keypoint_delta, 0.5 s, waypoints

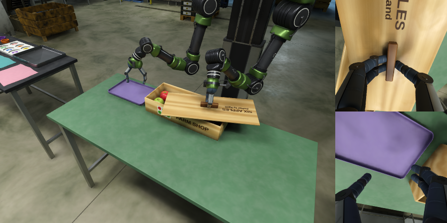R -204 652 1094, -3 98 -18, 100 2 -7, 88, tips 0 -53 145, 12 52 147, -12 52 147. L 213 613 801, 0 100 -1, -18 -1 -98, 12, tips 0 14 144, 12 -15 145, -12 -15 145. Base. Camera 772, 0 64 77, 100 0 0

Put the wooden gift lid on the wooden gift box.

R500500500496499500505500500t500500500i500499500m500500500 L428499575496500514503500486t500483492i500515494m500515494 B500500500
